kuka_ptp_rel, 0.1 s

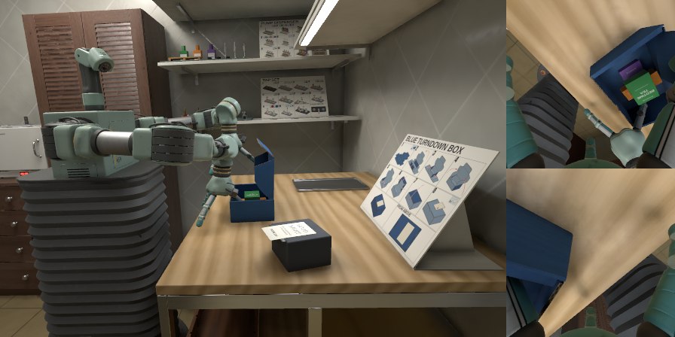R joints 89 26 -100 104 -116 99 42, 439 -90 859, -13 -1 -99, -99 -8 13, 142, tips 0 -109 127, 94 54 130, -94 55 129. L joints 94 29 -83 104 -126 122 28, 473 107 981, -1 0 -100, 99 -10 -1, 142, tips 0 108 128, 94 -55 130, -93 -54 130. Torso joints 326. Base. Camera 579 -1037 1218, -1 98 -20, 100 1 -4

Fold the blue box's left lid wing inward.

R: PTP_REL {A1 -0.06, A2 -0.01, A3 -0.02, A4 -0.01, A5 -0.05, A6 -0.05, A7 0.03}
L: PTP_REL {A1 -0.04, A2 -1.34, A3 -0.11, A4 -2.55, A5 -0.40, A6 0.01, A7 -1.25}
L: SET_thumb({thumb_x 0.0, thumb_y 0.3, thumb_z -1.5})
